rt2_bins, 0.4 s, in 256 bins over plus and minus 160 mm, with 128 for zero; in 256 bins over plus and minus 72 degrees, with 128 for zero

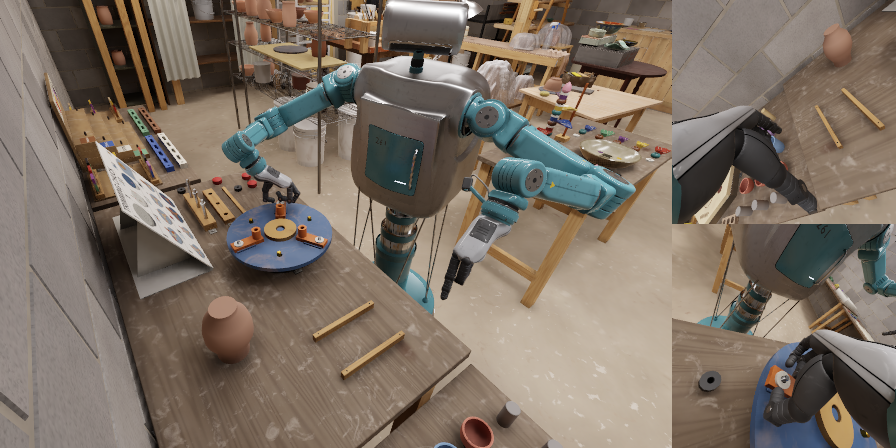R 436 -200 94, 0 0 -100, -62 79 0, 23, tips 17 20 107, 17 73 107, 6 44 74. L 474 387 212, 0 -1 -100, -100 -1 0, 72, tips 15 12 123, 16 -106 124, 6 -44 74. Base. Camera 1003 504 706, -61 -51 -61, -66 75 3

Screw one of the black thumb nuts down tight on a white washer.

0 128 128 140 128 128 128 194 128 128 128 128 128 128 128 128 128 128 128 128 128 128 128 64 128 128 128 128 128 128 128 128 128 128 128 128
